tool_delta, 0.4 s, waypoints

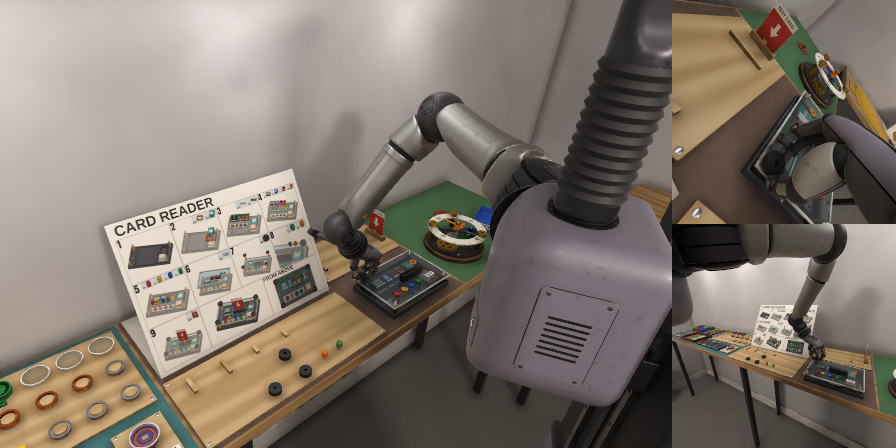R 103 685 888, 1 100 0, 74 0 67, 19, tips 6 23 103, 21 55 106, 4 54 104, -9 36 46. Base. Camera 724, 3 52 85, 100 -6 0

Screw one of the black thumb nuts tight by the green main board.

R500500500500500500511t506495501i499505500m501507501r500499504 B500500500
